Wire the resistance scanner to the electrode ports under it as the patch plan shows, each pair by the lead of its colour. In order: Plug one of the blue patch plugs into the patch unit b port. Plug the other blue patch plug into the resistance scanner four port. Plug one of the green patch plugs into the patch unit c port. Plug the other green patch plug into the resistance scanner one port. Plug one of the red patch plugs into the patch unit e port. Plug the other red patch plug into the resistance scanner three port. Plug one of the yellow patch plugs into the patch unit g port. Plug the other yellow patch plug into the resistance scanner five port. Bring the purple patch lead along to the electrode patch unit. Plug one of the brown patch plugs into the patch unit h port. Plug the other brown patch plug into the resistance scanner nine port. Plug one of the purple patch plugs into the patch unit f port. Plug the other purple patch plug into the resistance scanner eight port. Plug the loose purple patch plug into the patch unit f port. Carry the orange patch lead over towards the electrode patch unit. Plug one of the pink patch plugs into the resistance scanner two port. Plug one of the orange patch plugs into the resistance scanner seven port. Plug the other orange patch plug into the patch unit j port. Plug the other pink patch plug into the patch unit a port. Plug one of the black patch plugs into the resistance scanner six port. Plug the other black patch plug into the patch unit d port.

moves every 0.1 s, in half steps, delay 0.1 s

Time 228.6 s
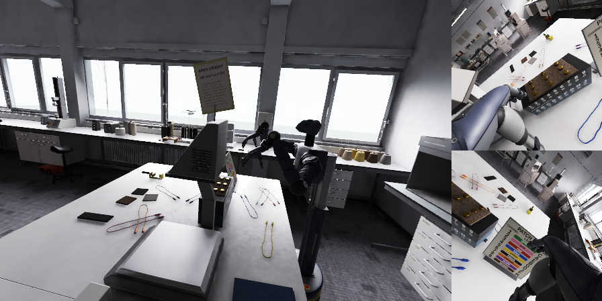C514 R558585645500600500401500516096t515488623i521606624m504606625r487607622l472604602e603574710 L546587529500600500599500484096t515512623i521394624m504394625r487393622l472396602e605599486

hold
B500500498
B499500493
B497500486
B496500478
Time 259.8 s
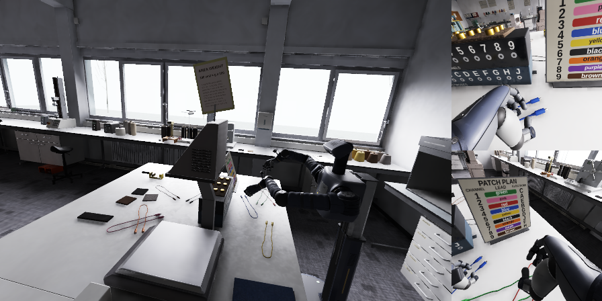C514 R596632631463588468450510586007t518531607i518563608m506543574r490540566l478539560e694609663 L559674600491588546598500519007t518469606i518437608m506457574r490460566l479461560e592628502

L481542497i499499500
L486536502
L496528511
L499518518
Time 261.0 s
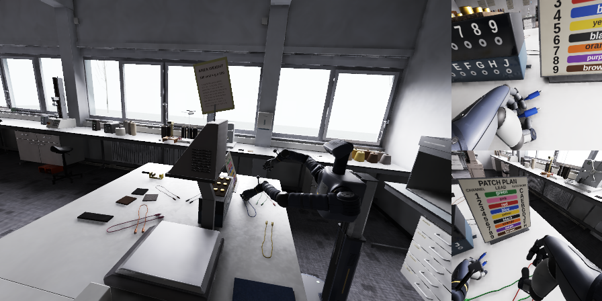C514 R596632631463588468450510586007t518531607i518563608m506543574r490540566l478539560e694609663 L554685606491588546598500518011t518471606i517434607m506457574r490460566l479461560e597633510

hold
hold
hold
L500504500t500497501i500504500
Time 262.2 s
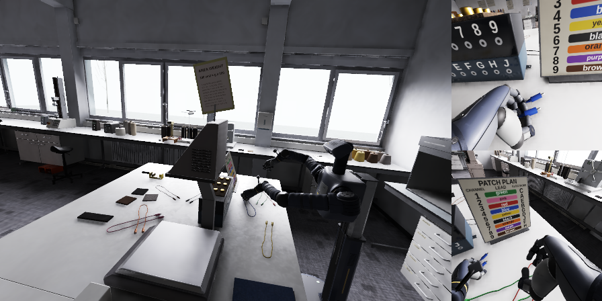C514 R596632631463588468450510586007t518531607i518563608m506543574r490540566l478539560e694609663 L555685606491588546598500518002t518466607i519441609m506457574r490460566l479461560e597632509

L500480500t501492495i502511494l501500497
L500462498t500494497i501507496m500500497r500500497
L500452498t500497499i500504498m500500497r500500497l501499497
R502500498502500500500 L500468500m500500497
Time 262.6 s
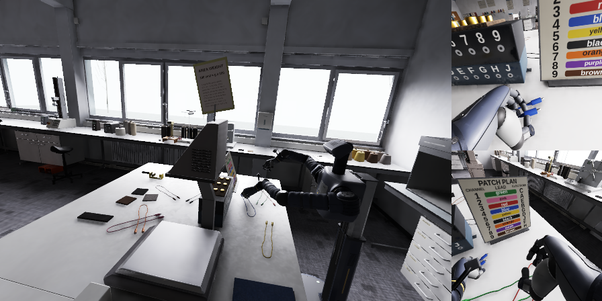C514 R595632631464588468450510586007t518531607i518563608m506543574r490540566l478539560e694609663 L555680606491588546598500518001t518466606i519443608m506457571r490460563l479461557e596630509

L500488500i501504498m500500497r500500497l500500498
Lm500500497r500500497l500500498
hold
Lm500500497r499499498l500499498
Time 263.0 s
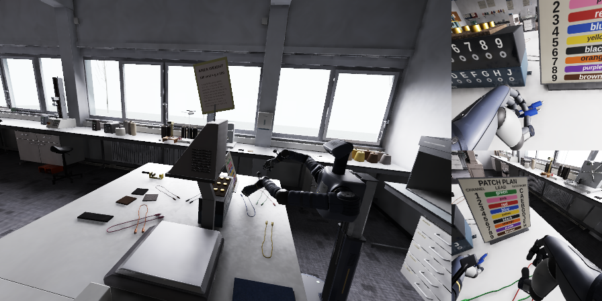C514 R596632631464588469450510586007t518531607i518563608m506543574r490540566l478539560e694609663 L555677607491588546598500518001t517466606i519443608m506457567r491460559l479460554e595628509

L501496496500498500500
L500480486500490500500
L497458474500480500500m500499499r500499499l500499499
L494434456502468498500
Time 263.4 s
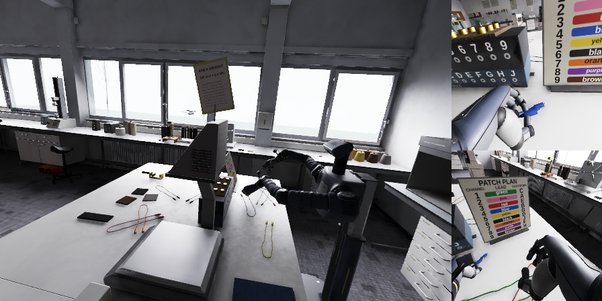C514 R596632631464588469450510586007t518531607i518563608m506543574r490540566l478539560e694609663 L554674604489588545597500524001t517466606i519443608m506457564r490459558l479459552e594627508

L491422437501460496500t501495498i501505498r500499499e482450477
L485438415502458498500t501494497i501506497r500499499e477456459
L482462400502462498500t501493497m500499499
L478484390502466498500t501492496i501507496l500500499
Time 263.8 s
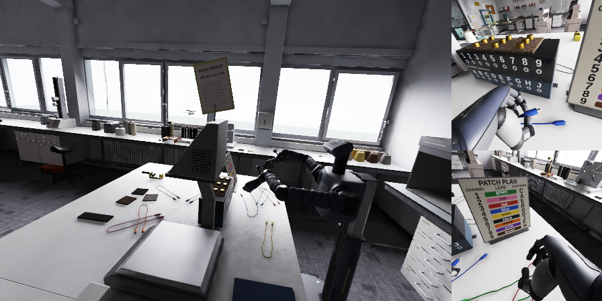C514 R596632631464588469450510586007t518531607i518563608m506543574r490540566l478539560e694609663 L552660589478588542587498550002t518466606i519443608m506456564r490458557l478459552e590618503

L478496386500468498500i501508495
L478500386500470498500t501491496i502509495e479480427
Re498502500 L478500388502470498500i502509495
L480500388502470498500
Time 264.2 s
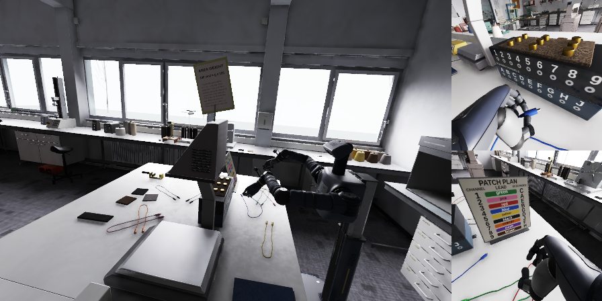C514 R596632631464588469450510586007t518531607i518563608m506543574r490540566l478539560e694610663 L546659565469588537573497569001t518466606i519444608m506455563r490457556l478459551e585616487

L480500388501472496500e492486422
L478504386499470496500e495478426
L478506390500468498500e500484431
L482526400501462496500e501492449
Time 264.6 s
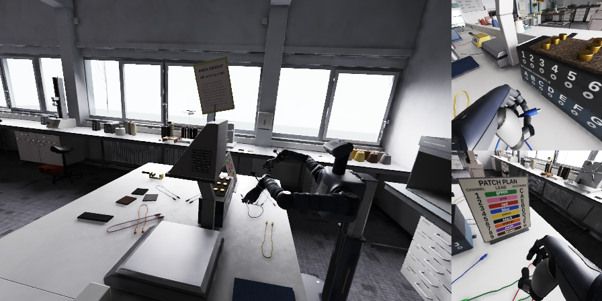C514 R596632631464588469450510586007t518531607i518563608m506543574r490540566l478539560e694609663 L541659540463588531555494583001t518466606i519444608m506455563r490457556l478459551e583612470

L482552410501454496500t501493497i501508496r500499499e501502471
L475566429499450496500t501494497i501507496e500506498
L469570451499454494500i501506497e499520518
L457548477501470496500i501507496
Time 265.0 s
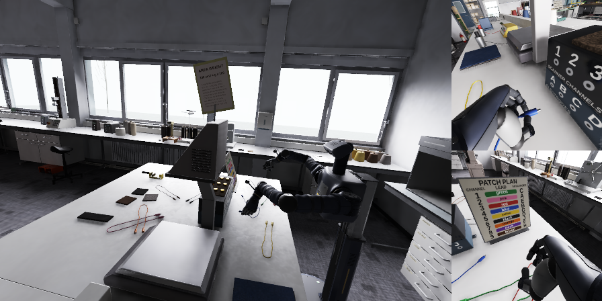C514 R596632631464588469450510586007t518531607i518563608m506543574r490540566l478539560e694609663 L536671522457589518524492597002t518466606i519444608m506455563r490457556l478459551e584612463

L450526495500486498500t501492497i501508496
L450510505t501491496i501509495
R500498500 L453502508500500500500
L461500509
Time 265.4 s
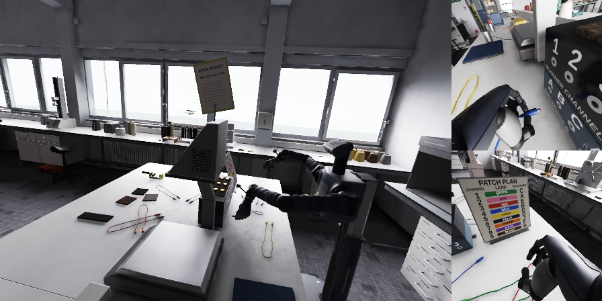C514 R596632631464588469450510586007t518531607i518563608m506543574r490540566l478539560e694609663 L526676521458590513514492599002t518466606i519444608m506455563r490457556l478459551e583616469

L472500505
L486500502t501493497i502507496
Lt500496498i501505497
Li500504498
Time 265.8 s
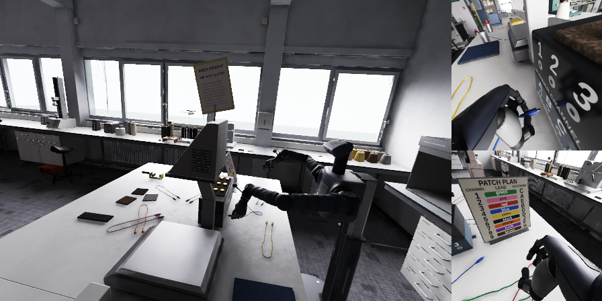C514 R595632631464588469450510586007t518531607i518563608m506543574r490540566l478539560e694609663 L521676522458590514514492599002t518466606i519444608m506455563r490457556l478459551e584616473

Li500504498r500500501
Lm500500501l501500501
hold
L494500503
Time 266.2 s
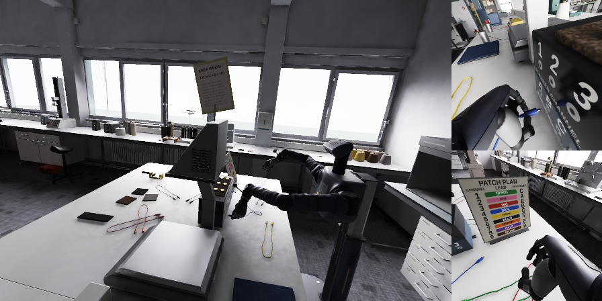C514 R595632631464588469450510586007t518531607i518563608m506543574r490540566l478539560e694609663 L521676522458589514514492599002t518466606i518443608m506455563r490457556l478459551e584616473

L489498506
L487498506
L489500504
L490500500
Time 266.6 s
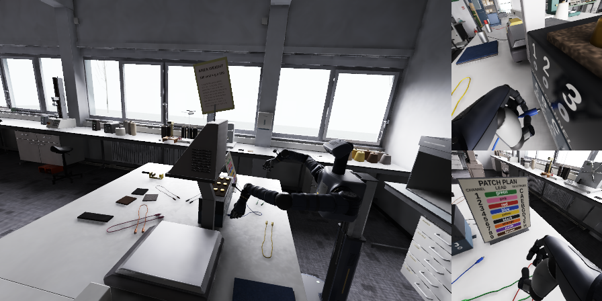C514 R595632631464588469450510586007t518531607i518563608m506543574r490540566l478539560e694609663 L518676523458590514514492599002t518466606i518443608m506455563r490457557l479459551e584616475

L492500499
hold
hold
L500500502
hold
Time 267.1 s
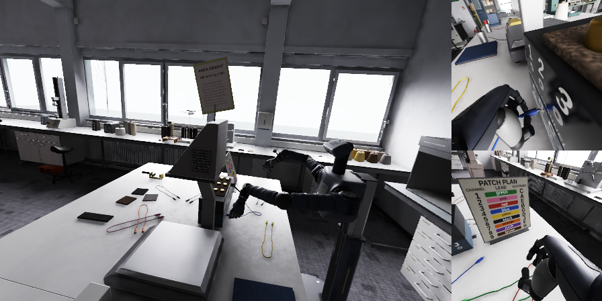C514 R595632631464588469450510586007t518531607i518563608m506543574r490540566l478539560e694609663 L517676523458589514514492599002t518466606i518443608m506455563r490457557l479459551e584616476

Li501506496r500501500
L498500498t501492497i502509495
L494500501t501491496i502510494
L492500501t501490495r499500499
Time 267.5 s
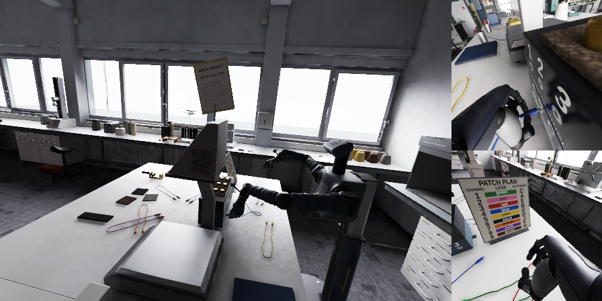C514 R595632631464588469450510586007t518531607i518563608m506543574r490540566l478539560e694609663 L517676523458589514514492599002t518466606i519444608m506455563r490457557l479459551e584617476

L488498502t501489495i502511494m500500499
L486498502t502487494i503513492
L486500502t502485493i503515491
L484500503t503483491i504517489l500500499
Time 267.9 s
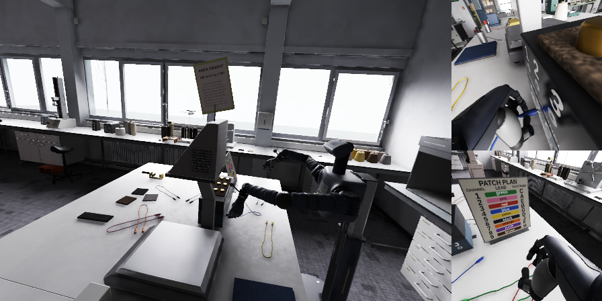C514 R596632631464588469450510586007t518531607i518563608m506543574r490540566l478539560e694609663 L515676523458590514514492599001t517465606i518443608m506455563r490457556l478459551e584617478

L482500503t504482490i504519488r500499499
L480502503t505480488i505520485
L478502504
Lt506481489i505521485
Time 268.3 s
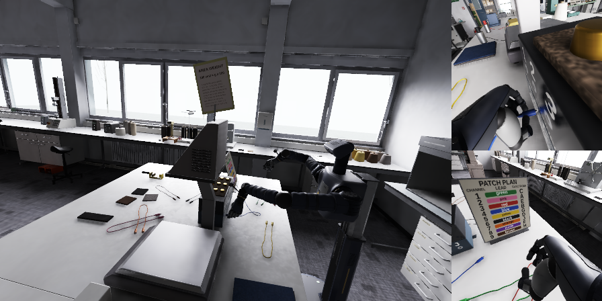C514 R596631631463588469450509586007t518531607i518563608m506543574r490540566l478539560e694609663 L514676523458590514514492599000t514464605i518443608m506455563r490457556l478459551e584617479

L484500503
L492500501
L498498500
hold
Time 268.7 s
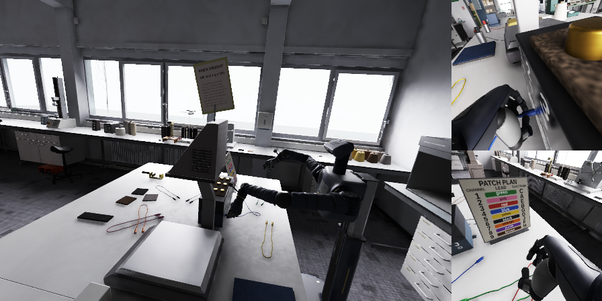C514 R596631631463588469450510586007t518531607i518563608m506543574r490540566l478539560e694609663 L513676524457589514514492599000t515464605i518443608m506455563r490457556l478459550e584617480

hold
hold
L498500500t505485492i504516489
L500500500t501495498i501506497
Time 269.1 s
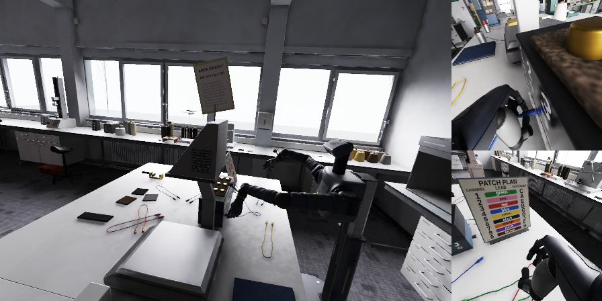C514 R596632631464588469450510586007t518531607i518563608m506543574r490540566l478539560e694609663 L514676524458589514514492599000t515465606i518443608m506455563r490457556l478459550e584617479

Lt500501500i500499500
L500498500t500502500i500498500
L508496499t500503500i500497500
L524492496t500504501i500497500
